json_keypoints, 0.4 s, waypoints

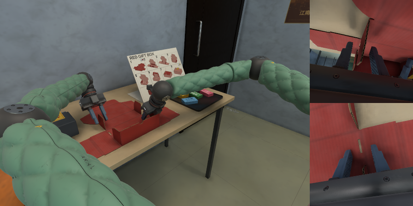R 808 -102 19, 53 1 -85, 3 -100 0, 40. L 889 108 45, -65 -2 -76, 3 -100 0, 36. Base. Camera 197 340 485, 69 -56 -46, -64 -77 -2
{"right": {"points": [743.6, -103.7, 120.7, 806.8, -71.9, 19.3, 808.6, -131.9, 19.4]}, "left": {"points": [967.2, 110.9, 136.6, 890.1, 80.3, 45.4, 888.4, 136.3, 45.4]}, "base": [0.0, 0.0, 0.000]}

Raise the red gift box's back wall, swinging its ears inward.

{"right": {"points": [742.1, -104.0, 115.1, 806.8, -72.3, 14.6, 808.6, -132.2, 14.7]}, "left": {"points": [979.3, 111.0, 130.1, 903.2, 80.8, 37.9, 901.5, 136.9, 38.1]}, "base": [0.1, 0.0, 0.000]}
